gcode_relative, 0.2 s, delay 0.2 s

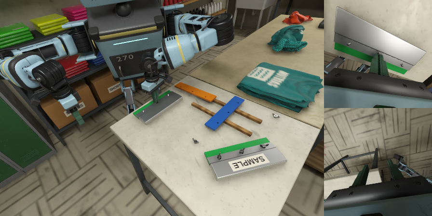R 471 -279 121, 1 0 -100, -86 -51 0, 55. L 367 58 43, 0 -1 -100, 66 -76 0, 2. Base. Camera 1019 5 566, -74 9 -67, 21 97 -11

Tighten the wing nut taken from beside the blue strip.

T2 G91 G1 X0.3 Y-0.3 Z-0.1 A0.3 B0.0 C-25.3 S0.0
